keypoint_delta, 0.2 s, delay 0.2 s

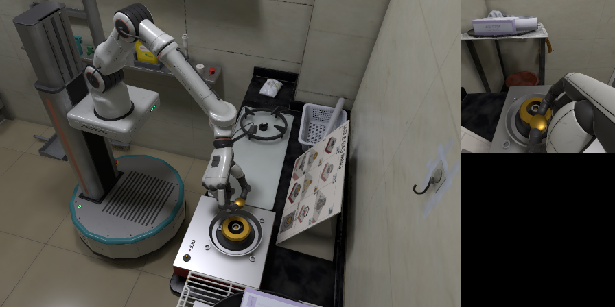R 59 917 665, 47 81 -35, -55 -4 -84, 16, tips 24 40 154, 25 90 157, 9 64 89, -14 61 79, -31 60 72. Camera 1060, 2 71 70, 100 -3 0

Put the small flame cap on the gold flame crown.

R485498432495500494514501518t501508497i501491497m500499500r500500500l501500500
